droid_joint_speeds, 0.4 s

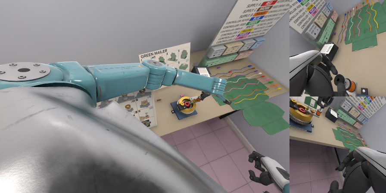R joints 8 84 -44 131 23 -41 60, 340 -329 162, 0 0 -100, 98 20 0, 16, tips 16 25 107, 17 69 107, 6 43 74. L joints 67 -4 -86 54 30 -67 76, 575 -35 151, 0 0 -100, -99 -11 0, 14, tips 18 -27 107, 18 -68 107, 7 -44 72. Torso joints 432. Base. Head 39 58. Camera 86 43 674, 41 33 -85, 63 -78 0

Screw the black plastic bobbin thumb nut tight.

[0.00, 0.00, 0.00, 0.00, 0.00, -0.01, 0.00, 0.84, 0.000, 0.000, 0.000, 0.000, 0.000, 0.000, 0.000, 0.000, 0.000, -0.02, -0.09, 0.07, -0.13, -0.06, -0.10, 0.11, 0.90, -0.001, 0.000, 0.001, 0.001, 0.006, -0.001, 0.000, 0.000, 0.004, 0.000, 0.000, 0.000, 0.000, 0.00, 0.00]
